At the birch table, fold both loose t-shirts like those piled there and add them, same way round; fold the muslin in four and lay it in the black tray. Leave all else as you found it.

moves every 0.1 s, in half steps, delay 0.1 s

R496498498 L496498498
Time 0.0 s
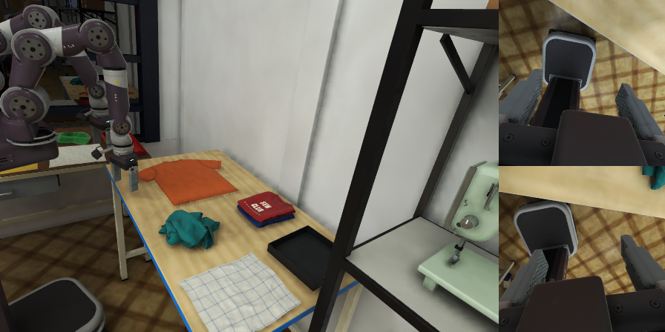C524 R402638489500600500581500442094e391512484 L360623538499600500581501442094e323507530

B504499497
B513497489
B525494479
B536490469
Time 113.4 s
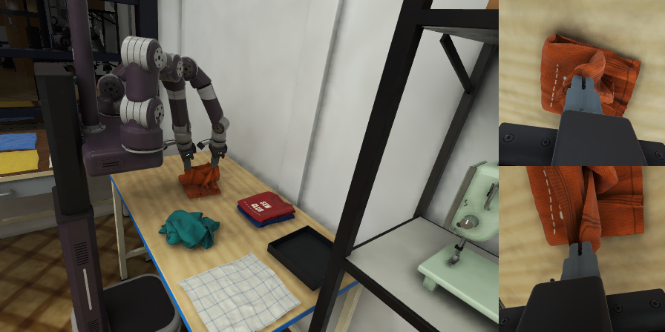C524 R445646559508595530544524413003e435532507 L473649573490597521540524411002e443534555

R481468535477500487500e488494525 L481474540478500490500e472466553
R479470539477500487500e478500542 L478476542477502489500e485480533
R478470541480498491500e480500546 L478476542480502491500
R478474541487498494500 L475476543489502495500
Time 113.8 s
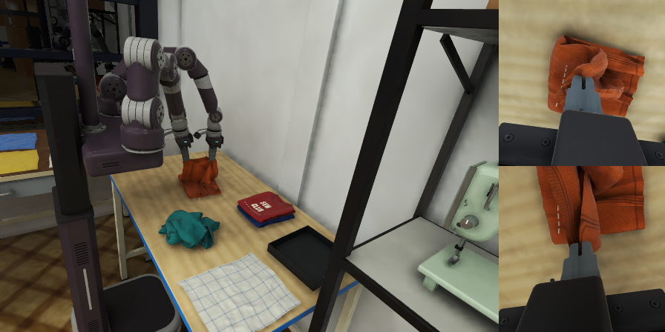C524 R442640567516598514546506411003e430531513 L470644582498600506541506409002e437527567

R478474542 L474476545
R478474542 L475478543
R477476544 L477480544500500500500
R476476546 L475480548
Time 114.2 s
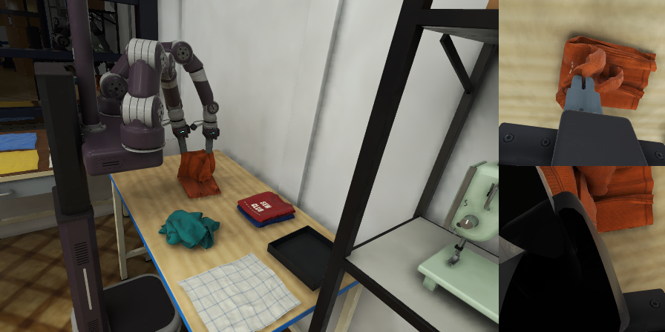C524 R437634577519598509546499411003e427532520 L464639592500600500540500408002e431523575

R475478548 L475482548
R474480545 L475484543
R478484536 L479486534502500501500
R486488524 L487490523
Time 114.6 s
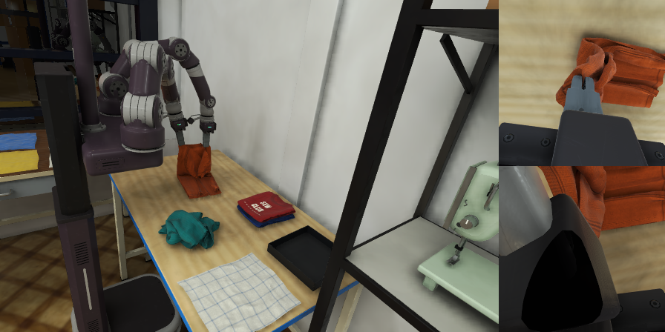C524 R431629588519598509546499411003e424534525 L459636603500600499540499408002e426521581

R494494513 L494494513
L496496503
hold
R500498496
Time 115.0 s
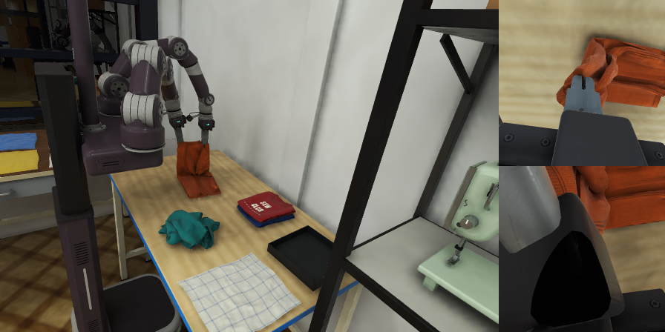C524 R430628592519598509546499411003e423536527 L457635607500600500540500408002e425520582

hold
hold
hold
R501496494 L500498496
hold
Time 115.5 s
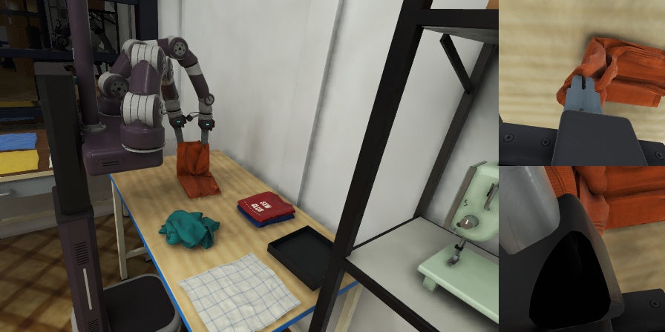C524 R430628592519598509546499411003e423536527 L457635607500600500540500409002e425520582

hold
R501498498
hold
hold
hold
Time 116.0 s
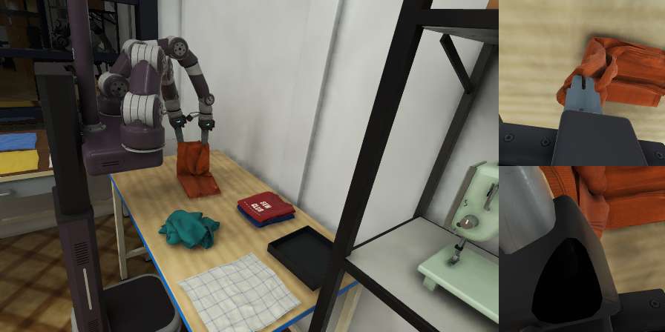C524 R430628592519598509546499411003e423535527 L457635607500600500540500408002e425520582

R501500494 L502500492
R503504488 L504502486
R507510481 L509508482
R510516474 L512514475501500498500
R514522467 L515518469
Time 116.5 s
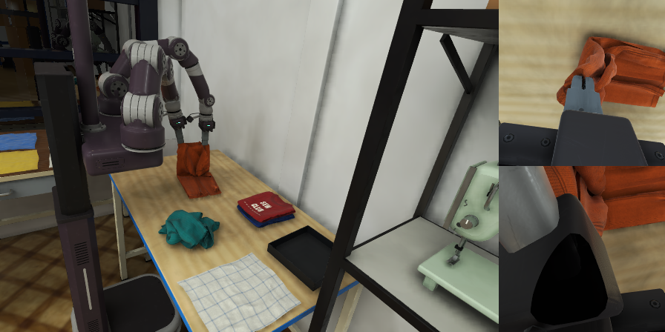C524 R431630589519598509546499411003e424535526 L458636604500600500540500408002e427521581

R515524465 L515522465
R515524463503500504500 L516522466504500500500
R515524463506502505500 L515522465507500503500
R516524466509502504500 L516522466509500504500
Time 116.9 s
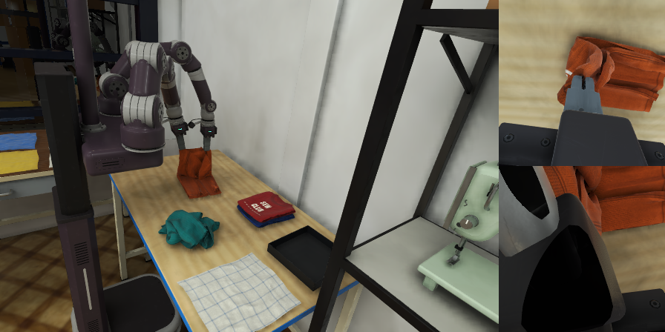C524 R434635583518598510546501411003e426535523 L461641598499600502540502409002e430524578

R515524465511500505500 L516522466510500502500
R515522463511500505500 L515520467510498502500
R515522463509502504500 L513520468509498504500
R515524465509502504500 L513520468509500504500
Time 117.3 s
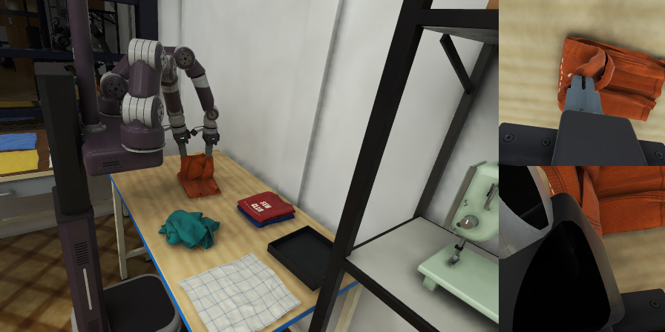C524 R438641575514597518546510412003e429534518 L465646591496600509541510409002e435528572

R515524465511500505500 L515522469512500503500
R515524465511500505500 L515520469512498503500
R514524467511502505500 L513520468509498504500
R515524467513502506500 L514520471511500505500
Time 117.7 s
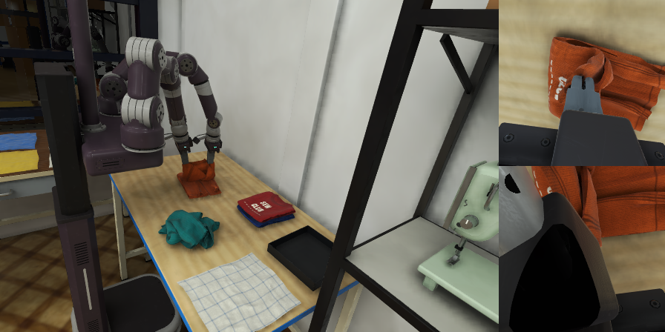C524 R441646568511596525545518412003e432534513 L468651584492598517541519411002e440534565

R515526469514500507500 L511520472514500507500
R513526468514500507500 L511520472514500507500
R513526468514502507500 L511520472514500507500
R513526468514502507500 L511520472515498505500
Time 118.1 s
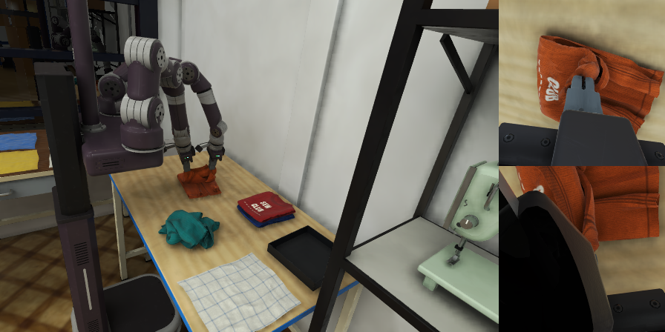C524 R445652561506593535543529415003e435537509 L471656578487596527540530413002e444541557

R514524471514500507500 L512518475515498505500
R514526471514500507500e530518501 L511518477514500507500
R512526470514502507500e532522507 L509518476513500506500
R510522474513502506500e533522509 L508516477511500505500
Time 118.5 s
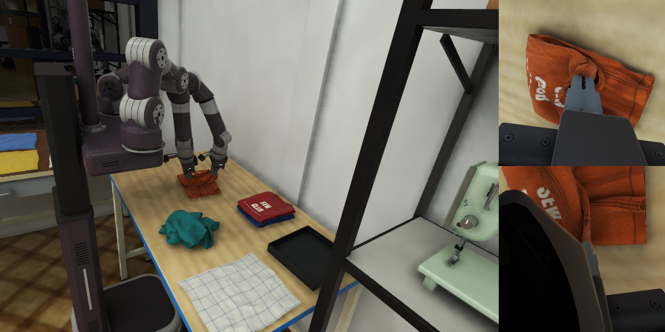C524 R448659555501589545540541418003e441541508 L474661573482591537539542418002e447550549

R508518477511500505500e532520511 L509514482511500505500
R505512485507500503500e523516507 L504510486507498503500e512522484
R502506490505502503500e514510502 L502504492504500502500
R500504496 L499500497502500501500
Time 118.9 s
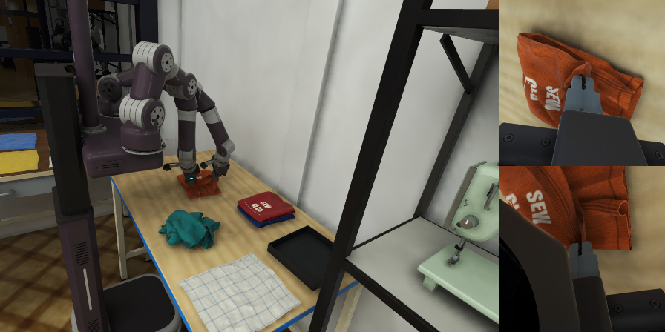C524 R450663550497585552538549422003e447545510 L476664569478587544538549421002e449556544

hold
hold
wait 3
R497498501 L497500501
hold
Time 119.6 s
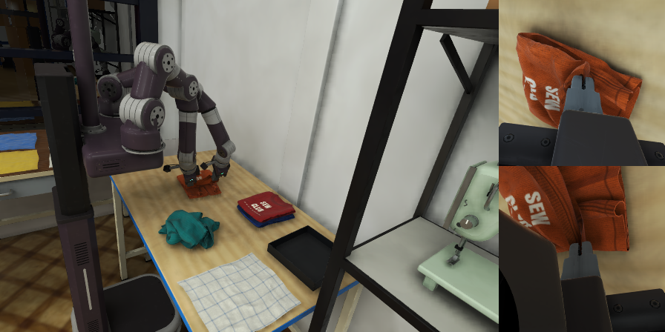C524 R450664549497585553537550422003e448546510 L476664568478587545538550422002e450557543

R497498501
hold
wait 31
Re502500501 Le491508500
hold
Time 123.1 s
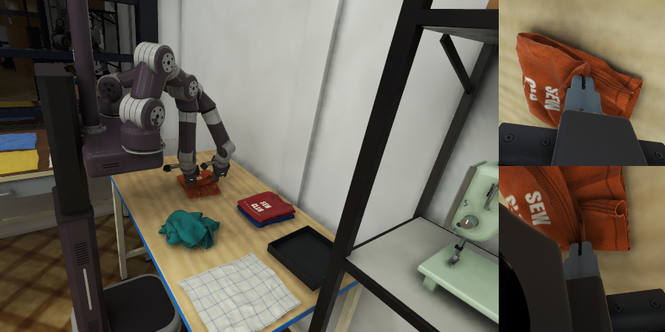C524 R450663550497585553537550422003e448546510 L476665569478587545538550422002e450557543

R500500496 L500498496
R501502489 L502500490
R504506482e516506508 L504502486
R508510479 L506504483
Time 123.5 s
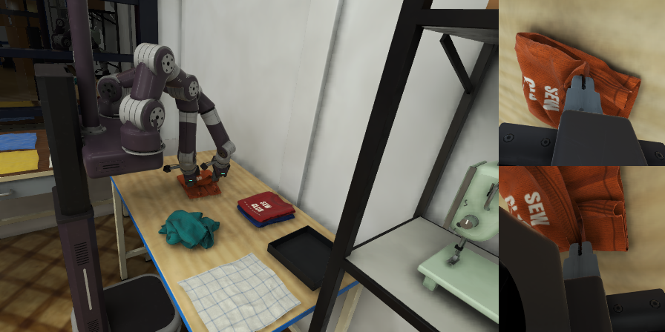C524 R451664549497585553537550422003e449546510 L476665568478587545537550422002e448558543

R509512482 L508508484
R506512483 L505510485
R505512485e519512507 L505508485
R504514486 L505510485
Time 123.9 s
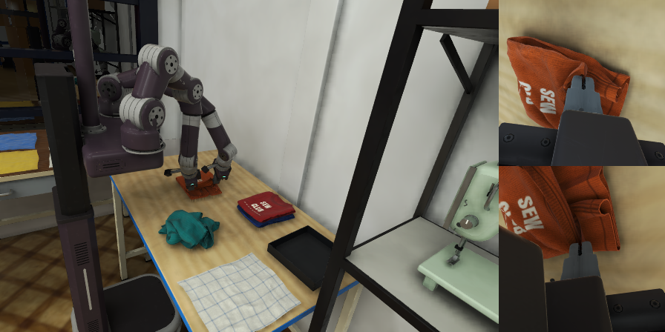C524 R453666545497585553537550422003e452549510 L478667564478587545537550422002e449561540

R504516486 L506512487
R503518488 L502514490
R502516490 L502512492
R501512494 L501510494
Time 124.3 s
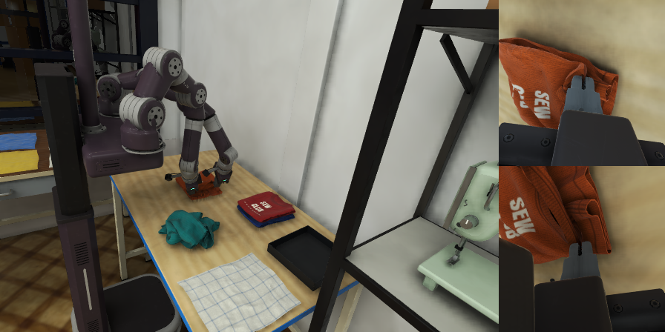C524 R454670542497585553537550422003e456552511 L479670561478587545537550422002e449565539

R499506497
hold
L500498500
hold
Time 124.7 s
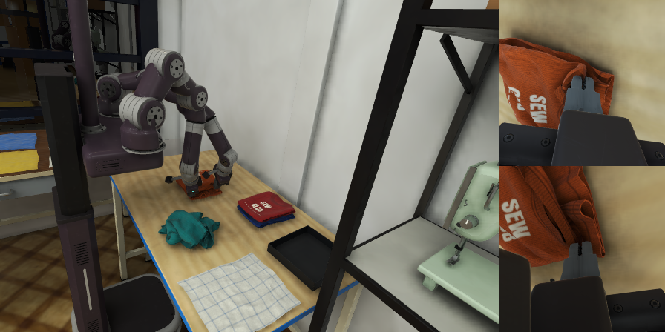C524 R454672541497584553537551422003e456554511 L479671561478587545537550422002e449567538

hold
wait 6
R496498498498500499511 L498496499500500500512
R497494496498500499517 L498494499500500500518
R500488496 L499492497
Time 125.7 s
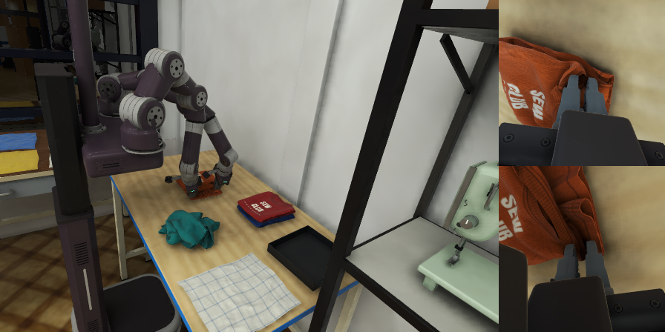C524 R454672541497585553537550422020e456554511 L480671561478587545538550422020e449567538

R499486493 L499492497
R498490495 L499494497
hold
hold
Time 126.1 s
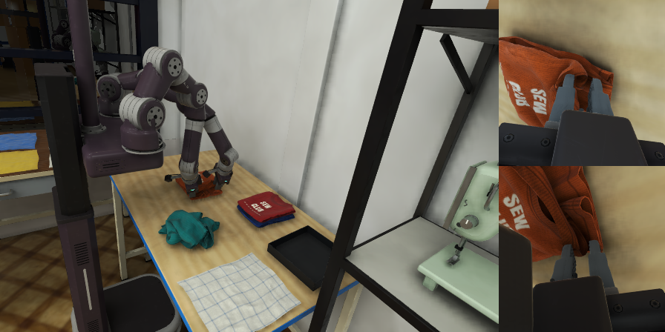C524 R454670540497585553537550422020e456552510 L480670560478587545537550422020e449565538

hold
R499488493 L502486492
R501478485500498500503 L503472484501500498503
R501468480498498499500 L508464479497500496500
R499464479493496497505 L509460480493500497504
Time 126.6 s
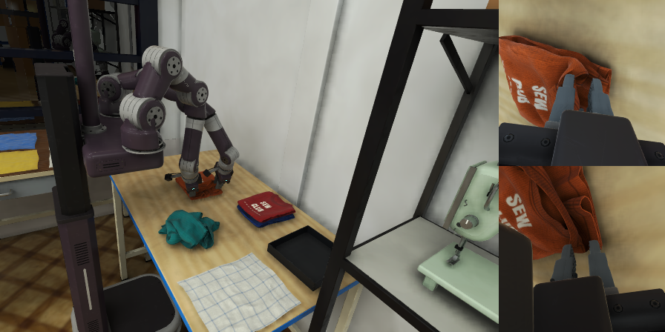C524 R455668538497585553538550422022e457549509 L481667558478587545538550422023e449563537

R497466483484494492500 L510462485486498493500
R498468486476494491504 L509466491479496488504
R496470489474492490500 L511468496476496486500
R496472489474492490503 L512470497475496488503
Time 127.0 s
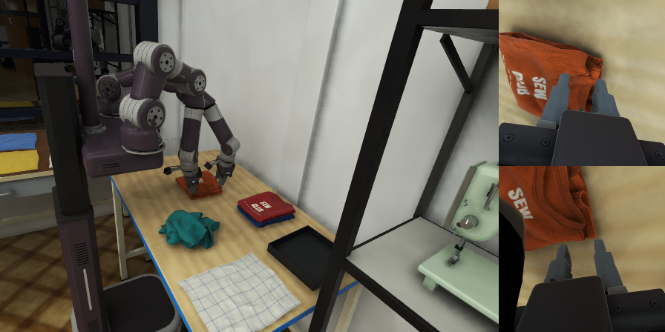C524 R455660534499590543542539418031e454539508 L483659555483592535541539418031e448553538

R499474488472492489500 L516474499475496488500
R501476489473492487504e469468501 L517478501476498486504
R498480490474494490500e473476505 L520482505476498486500e494482517
R496484494476494491500 L519486507477496489500
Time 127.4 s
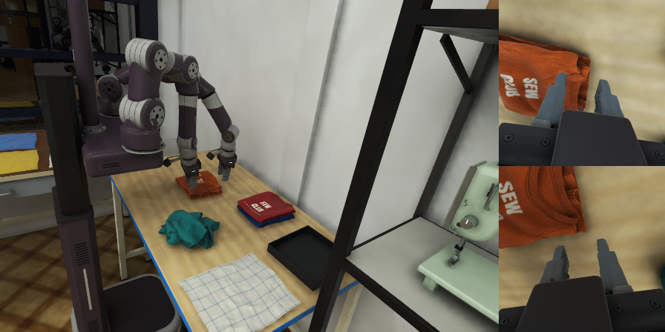C524 R455654532506597524550518415038e447530508 L487653554492598517546519413038e447544545

R495486496481494493500 L517490506480496491500
R499490497485496495500 L516494508486498491500
R502496496489498495500 L509498504492500494500
R499500497496498498503 L502498501496500498503
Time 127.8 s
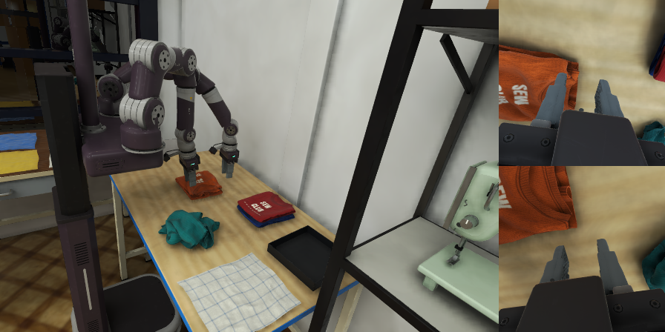C524 R455651531510599510554503416038e446526516 L491652556499600502549502413038e446542551

hold
hold
hold
hold
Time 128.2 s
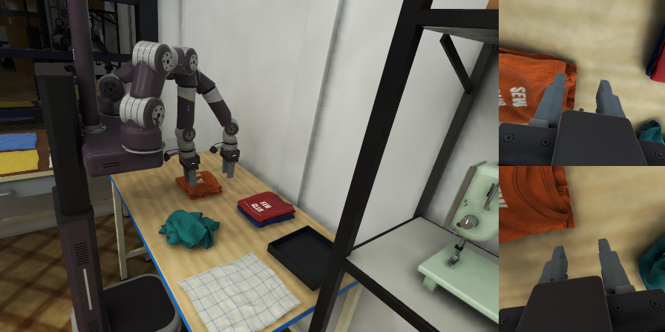C524 R455651530511599508555501416041e446525518 L492651556500600500549500413041e446542551

L500500500500544500503
L498500499500588500500
L498498499500602500500
L498496499503604499500
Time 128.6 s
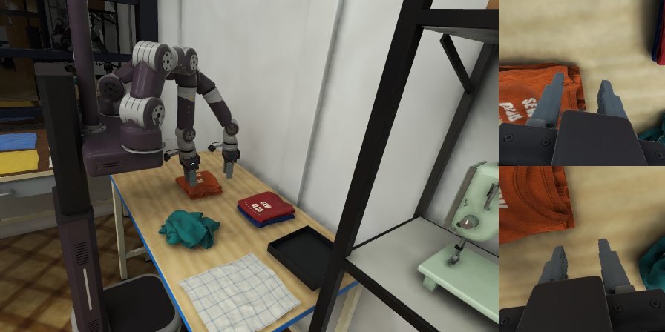C524 R455652531511599508555501416041e446526518 L492652556500600500518500402044e446542552

L498498499503606499500
L498498499500604500500
L498498499500604500500
L498498499502604501500
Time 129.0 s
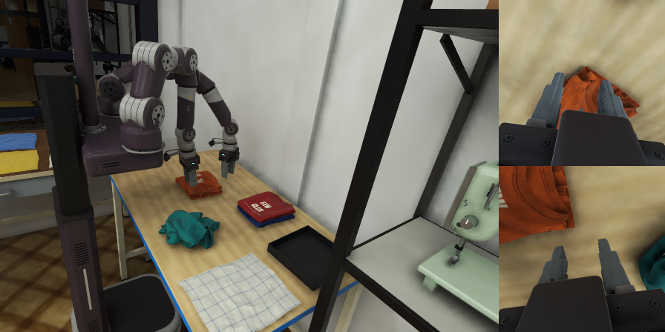C524 R455652530511599508555501416041e446526518 L492652556501600500442500419044e446542552

L498498499502606501500
L498498499500596500500
L498498499501558498500
L498498499501520498500
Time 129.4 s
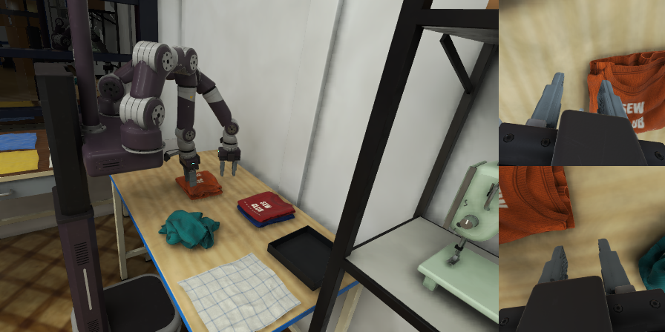C524 R455652530511599508555501416041e446526518 L492652556500600499401500483044e446542552

Le509498500
hold
hold
L498498499500504500500
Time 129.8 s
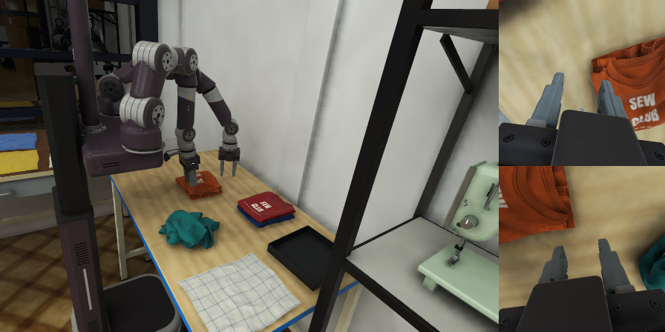C524 R455652530511599508555501416041e446526518 L492652556500600499400500492044e446541552

R499500502499500502500 L496500500500510500500
R500500504500500504500 L494500499500516500500
R499502506501500507500 L491502500500524500500
R498504508500498509500 L489502499500528500500
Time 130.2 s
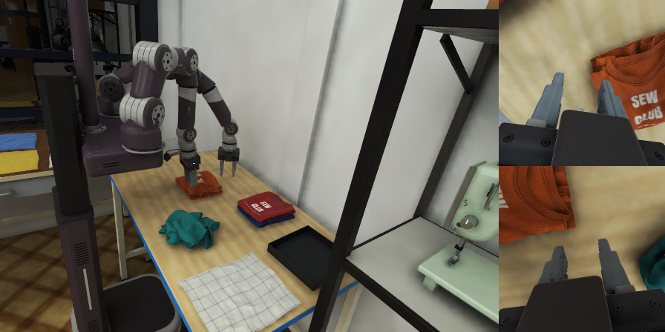C524 R455652531509599508555502416041e447526518 L491652556500600499400500499044e446541552

R500504509500498509500 L489504499502530501500
R501504507500498509500 L489506499502532501500
R501504507500500509503 L489506499500532500500
R500506509501500507500 L489504499500530500500
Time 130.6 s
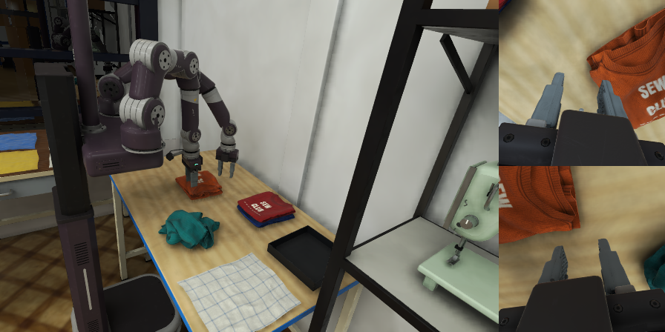C524 R455653533502600508555506417041e447528512 L489653556500600500403500522044e446541552

R499506511501498507500 L491506500500530500500
R500506509500498509500 L491508500500530500500
R500508509501500507500 L490508502502530501500
R501508512504500506500 L488508501505530504500
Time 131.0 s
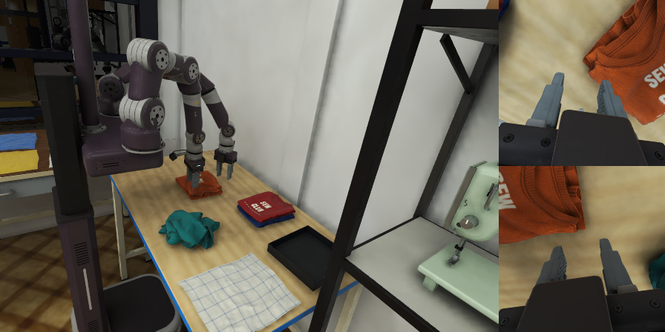C524 R456655535495599509555510417044e448533509 L487655556499600500412500547044e446542552

R501508512506500505500 L487508500507528508500
R500510509505500503500 L488510501509528509500
R502510510505500503500 L488512503509528509500
R501512512505500504500e506518501 L488512503509526509500
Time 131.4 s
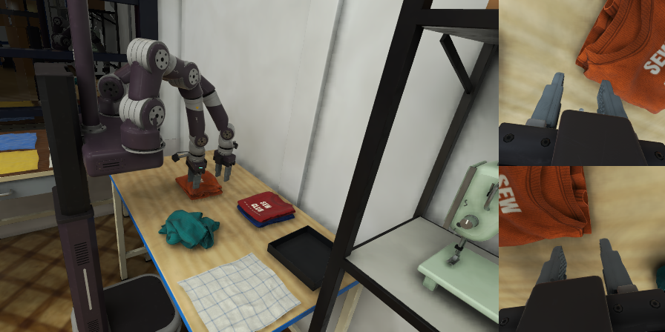C524 R456658538492599512555515418044e449537507 L485658557494600506425492566044e447545550

R499514511505500503500e507518503 L489512504509526509500e505510494
R499514511505500503500e506518501 L489514504509526509500e509506495
R501512512505500503500 L490512502507524508500
R501508507504500502500 L493510501506518507500
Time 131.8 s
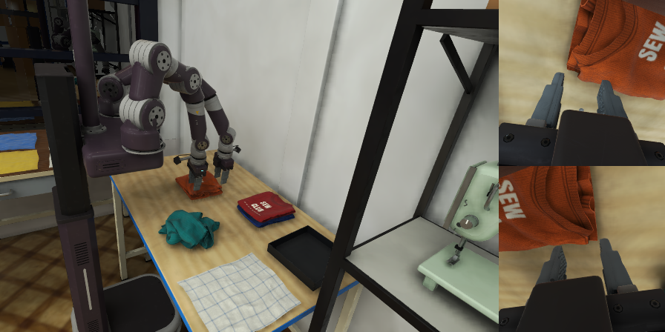C524 R457660540489598515555519418044e450540507 L483660558490599513439484577044e448547548

R500504504502500501500e505506503 L495504502503512504500
R497502501502500501500e505502504 L496500500502506501500
hold
hold
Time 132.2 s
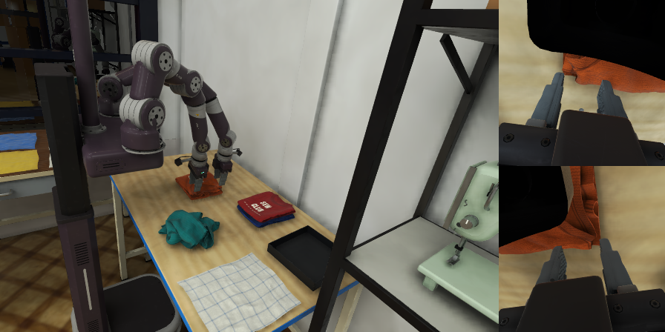C524 R457662541488598517554521419044e451542507 L482662558488598517448480583044e449548547

hold
R498508499 L497508501
R498516499 L497518501500500500503
R498520499 L497520501
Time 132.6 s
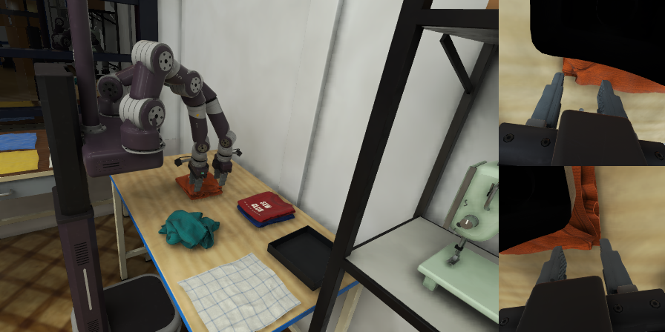C524 R457663541488598518554521419044e451543508 L482663558488598517448479583044e449549547

R498520499e506516510 L497518501500500500503
R498518499 L497518501
R498516499 L498518499
R498510499
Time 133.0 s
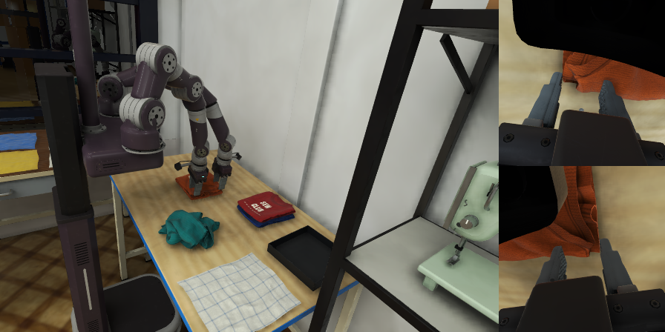C524 R457668541488598517555521419044e452547509 L482667558488598517448479583048e450554547

R498502499 L498500499
hold
hold
R498504499 L500504500
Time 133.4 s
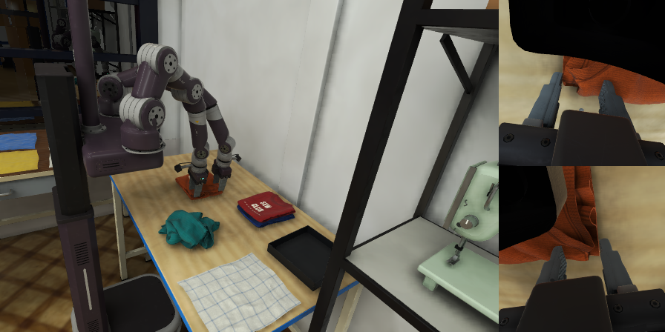C524 R457669541488598518554521419044e452548509 L482669558488598517448479583048e450555547

R498508499e506508507 L500510500
R498512499e507510512 L498514499
R500514500 L498514499
R498514499 L498514499
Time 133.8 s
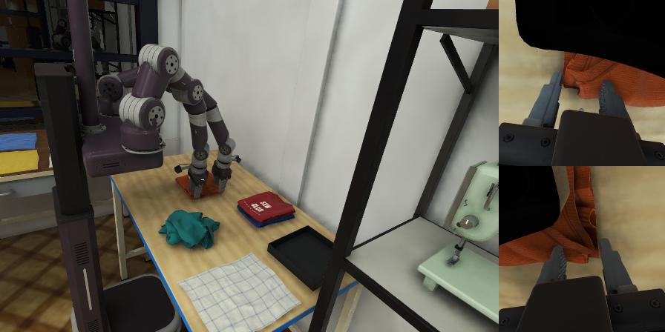C524 R457671541488598517555521419044e453549510 L482671558488598517448479583048e450557547

R498514499 L498514499
R498514499 L498514499
R499510502 L498512499
Re504504506
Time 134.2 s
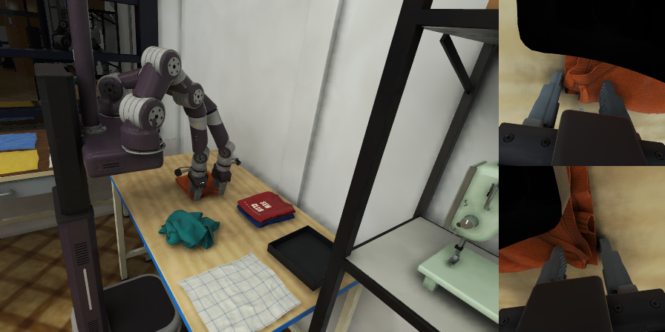C524 R457674541488598517555521419044e453553511 L482675558488598517448479583048e450560547

hold
hold
R498504499500500500503
R498504499500500500503
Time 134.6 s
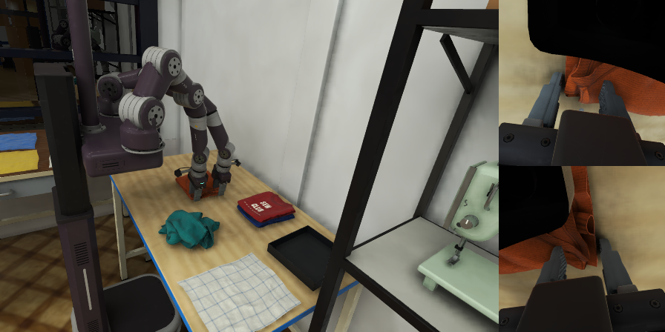C524 R457675541488598517555521419044e453553512 L482675558488598517448479583048e450561547

hold
hold
R498504499501500503493 L498500499500500500492
L497500501
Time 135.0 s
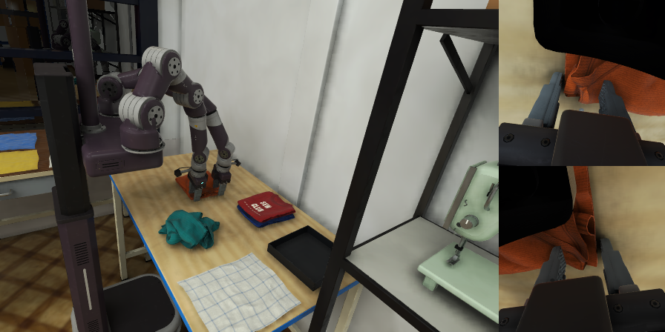C524 R457675541489598517555521419046e453553512 L482675558488598517448479583048e450561547

R496502505500500500494 L496500503500500500494
R495504506 L496500505
R495502506500500500494 L495502506498500499495
R495502506 L495502506
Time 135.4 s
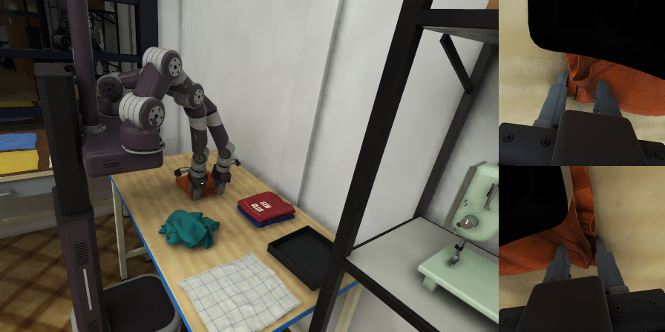C524 R457675542488598517554521419034e453553512 L482675559487598517448479583035e450561548

R494502504502500501493 L496502505501500498490
R493502506 L493502506
R494502504500500500495 L493504506500500500496
R494504504 L495504506
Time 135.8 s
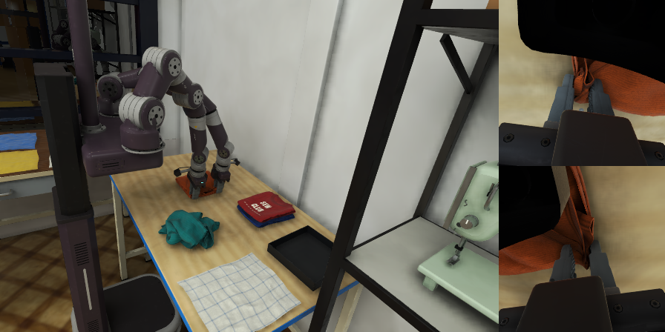C524 R456675543488598518554522419022e453553512 L481675560488598517448479583022e450560548

R494504504498500499491 L493504506500500500490
R494504504498500499491 L492504507498500499490
R494506504 L492506507498500499495
L493506506
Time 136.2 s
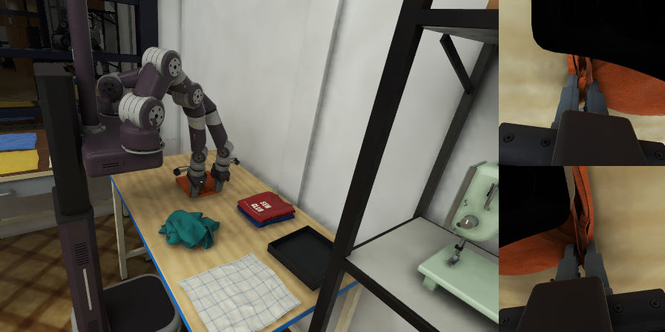C524 R456675544489598518554521419013e452553513 L480675561488598517448480583012e450560549

hold
R496506500499498502490
hold
R496508498497500501497
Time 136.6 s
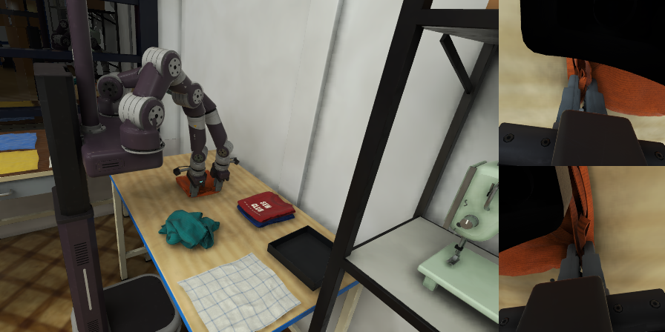C524 R455674545488598518555522419007e452553514 L480675561488598517447480583010e450560550

L496506503500500500495
hold
R496508498500500500500
hold
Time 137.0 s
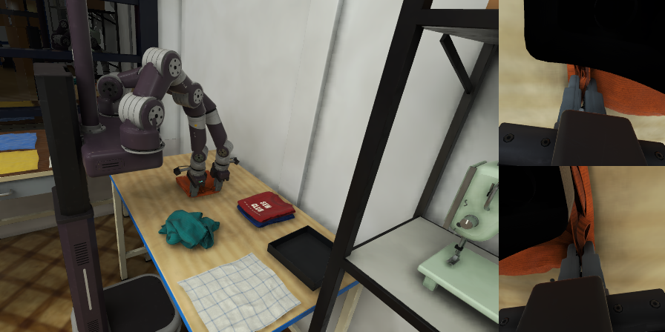C524 R455674545488598518555521419007e452553514 L480675561488598517447480583008e450560550

hold
hold
R496502498498500499500 L494502504499498502500
R496494500498498499500 L493492506499496502500
